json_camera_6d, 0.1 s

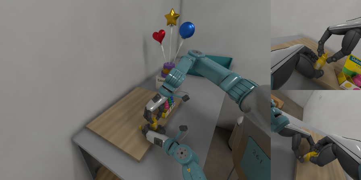R 92 142 657, 7 82 57, -94 24 -24, 15, tips 15 31 124, 24 61 125, 6 62 125. L 93 183 674, 9 -21 97, 99 -2 -10, 40, tips 15 -19 124, 21 -74 126, 4 -75 125. Base. Camera 555, -7 -86 -51
{"right": {"position": [0.092, 0.142, 0.657], "rotation": [0.334, 0.515, -0.789, -0.940, 0.244, -0.239], "gripper": 0.015, "thumb": [0.015, 0.031, 0.124], "index": [0.024, 0.061, 0.125], "middle": [0.006, 0.062, 0.125]}, "left": {"position": [0.093, 0.183, 0.674], "rotation": [-0.042, -0.978, -0.205, 0.995, -0.021, -0.101], "gripper": 0.040, "thumb": [0.015, -0.019, 0.124], "index": [0.021, -0.074, 0.126], "middle": [0.004, -0.075, 0.125]}, "base": [0.000, 0.000, 0.000]}

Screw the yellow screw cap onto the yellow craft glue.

{"right": {"position": [0.091, 0.145, 0.660], "rotation": [0.454, 0.487, -0.746, -0.889, 0.298, -0.347], "gripper": 0.000, "thumb": [0.016, 0.042, 0.120], "index": [0.023, 0.055, 0.123], "middle": [0.006, 0.055, 0.123]}, "left": {"position": [0.092, 0.183, 0.674], "rotation": [-0.043, -0.978, -0.206, 0.995, -0.022, -0.101], "gripper": 0.040, "thumb": [0.015, -0.019, 0.124], "index": [0.021, -0.075, 0.125], "middle": [0.004, -0.074, 0.126]}, "base": [0.000, 0.000, 0.000]}
